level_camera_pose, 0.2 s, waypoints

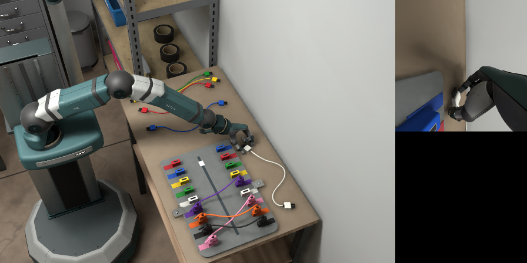R 195 1421 1122, 46 77 -45, 70 0 71, 24, tips 15 20 124, 15 74 126, 6 44 74. Base. Camera 1434, 0 76 65, 100 0 0
R549855530546577455570500571024t500500500i500500500m500500500 B500500500

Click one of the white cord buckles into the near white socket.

R549856531546577455570500571023t500503500i500497500
